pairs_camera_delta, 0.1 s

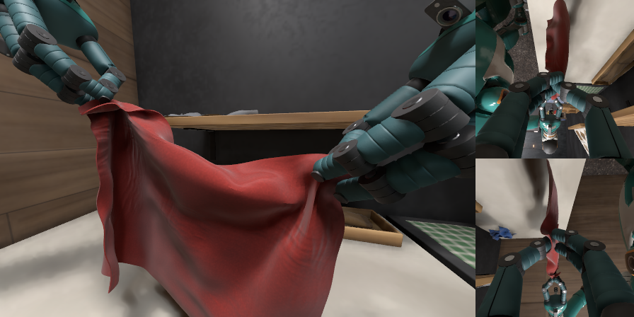R 78 9 118, -69 68 26, -22 14 -96, 0, tips 0 -10 146, 12 4 147, -12 6 148. L -155 -68 173, 51 86 -1, 25 -14 96, 0, tips 0 4 144, 12 4 143, -12 -3 147. Base. Head 15 8. Camera 271, 0 -99 -14

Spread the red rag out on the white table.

R: position x=+2 y=-12 z=-5 rotation rx=-1.3 ry=+1.7 rz=-5.1 thumb thumb_x=+0 thumb_y=+28 thumb_z=-16 index index_x=+0 index_y=-21 index_z=-11 middle middle_x=+0 middle_y=-24 middle_z=-13 | L: position x=-6 y=+21 z=-2 rotation rx=+0.5 ry=-0.2 rz=+0.9 thumb thumb_x=+0 thumb_y=-21 thumb_z=-13 index index_x=+0 index_y=+12 index_z=-7 middle middle_x=+0 middle_y=+20 middle_z=-10 | base forward=+0 left=+0 turn_left=+0.0 | head pan=+0.0 tilt=+0.1
